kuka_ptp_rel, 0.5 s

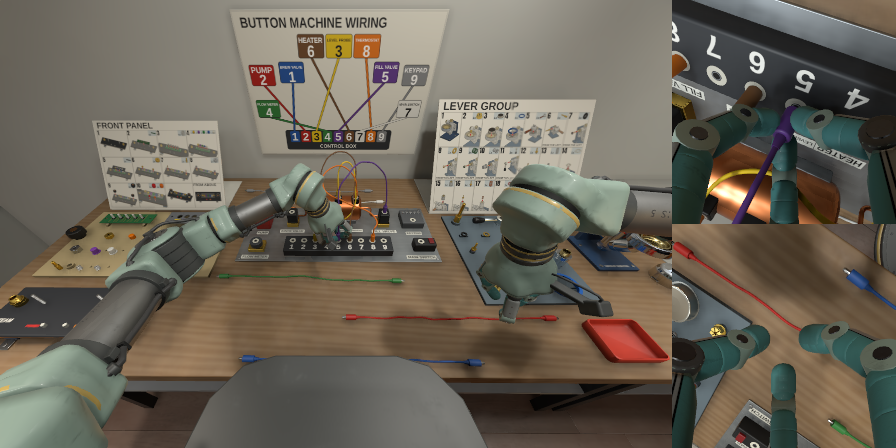R joints 101 58 -92 140 -136 137 119, 330 -311 150, 0 -29 -96, 0 96 -29, 23, tips 0 -20 147, 17 10 147, -17 10 146. L joints 69 18 -68 88 -147 94 167, 597 -7 55, 30 -32 -90, -60 67 -43, 8, tips 0 14 144, 9 -6 145, -10 -6 144. Torso joints 307. Base. Head 0 42. Camera 107 -1 548, 74 0 -68, 0 -100 0

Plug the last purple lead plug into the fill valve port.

R: PTP_REL {A1 0.00, A2 -0.02, A3 -0.03, A4 -0.09, A5 -0.01, A6 -0.02, A7 -0.06}
R: GRIP(23.2)
L: PTP_REL {A1 0.50, A2 -0.99, A3 -0.59, A4 -2.25, A5 0.73, A6 0.59, A7 -1.16}
L: GRIP(8.8)
L: SET_thumb({thumb_x 0.0, thumb_y -9.9, thumb_z -6.3})
L: SET_index({index_x -12.5, index_y 6.8, index_z -11.1})
L: SET_middle({middle_x 12.0, middle_y 7.2, middle_z -10.9})
